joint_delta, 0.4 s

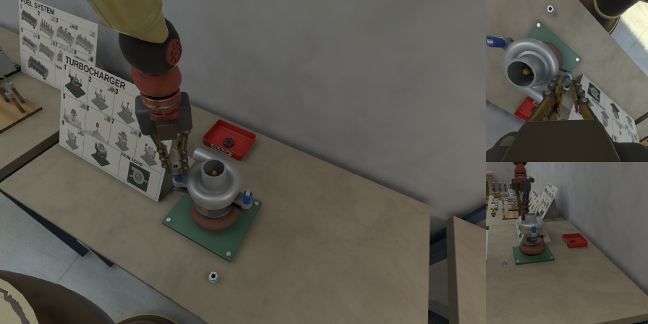R joints 22 11 44 100 0 24 140, 460 -175 214, 0 0 -100, -30 95 0, 18. Torso joints 411. Base. Camera 115 -308 672, 63 -4 -78, 5 -99 9

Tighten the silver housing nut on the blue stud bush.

R500500500500500500516511 B500500500
